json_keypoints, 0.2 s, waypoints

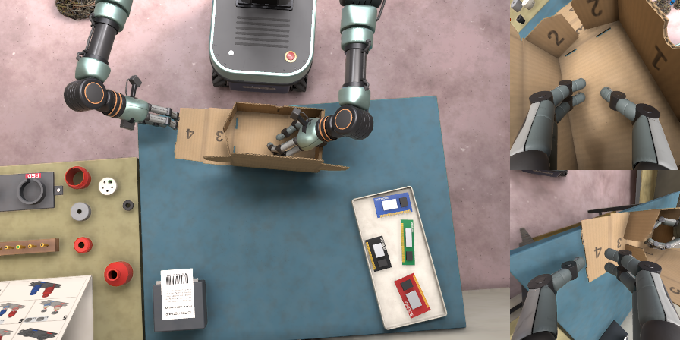R 604 -213 914, 3 64 -76, 3 76 64, 28, tips 0 -23 146, 12 22 147, -12 22 147. L 628 71 884, 8 -68 -72, -85 33 -41, 21, tips 0 17 143, 12 -21 147, -12 -22 147. Base. Camera 900 31 2161, -15 -1 -99, -7 100 0
{"right": {"points": [600.5, -290.0, 1006.0, 603.3, -230.8, 898.9, 604.6, -194.5, 929.6], "thumb": [0.0, -23.0, 145.5], "index": [11.5, 21.8, 146.6], "middle": [-11.5, 21.6, 146.6]}, "left": {"points": [618.1, 152.7, 970.7, 610.5, 77.5, 875.3, 645.4, 63.7, 892.3], "thumb": [0.0, 16.7, 143.2], "index": [11.5, -21.2, 146.8], "middle": [-11.5, -22.0, 146.6]}, "base": [0.0, 0.0, 0.000]}

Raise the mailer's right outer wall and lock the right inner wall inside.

{"right": {"points": [602.9, -290.3, 1004.8, 605.5, -231.1, 897.8, 606.8, -195.0, 928.3], "index": [11.5, 21.9, 146.6], "middle": [-11.5, 22.2, 146.5]}, "left": {"points": [617.4, 152.7, 962.7, 603.0, 80.6, 863.7, 651.4, 61.5, 886.9], "thumb": [0.0, 32.7, 148.2], "index": [11.5, -21.0, 146.6], "middle": [-11.5, -22.1, 146.6]}, "base": [0.1, 0.0, 0.000]}
